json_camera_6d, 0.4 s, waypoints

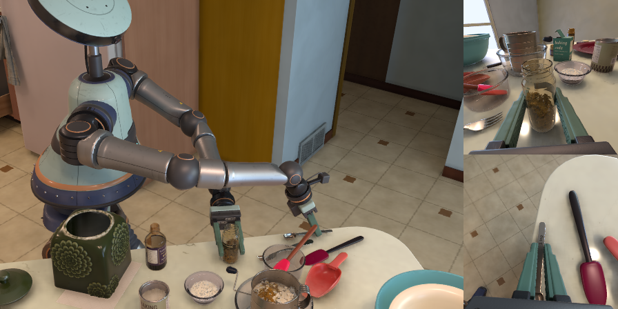R 241 215 1571, 39 72 57, 31 48 -82, 10. L -1 249 1435, 15 69 -70, -98 4 -17, 44. Camera 982, 4 -86 -50
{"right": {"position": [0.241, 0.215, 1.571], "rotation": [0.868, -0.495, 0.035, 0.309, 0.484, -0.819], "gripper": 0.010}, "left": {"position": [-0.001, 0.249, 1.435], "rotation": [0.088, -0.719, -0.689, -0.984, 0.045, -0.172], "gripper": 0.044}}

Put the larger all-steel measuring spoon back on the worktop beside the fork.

{"right": {"position": [0.241, 0.215, 1.572], "rotation": [0.868, -0.495, 0.035, 0.309, 0.484, -0.818], "gripper": 0.000}, "left": {"position": [-0.002, 0.252, 1.438], "rotation": [0.088, -0.719, -0.689, -0.984, 0.045, -0.173], "gripper": 0.034}}
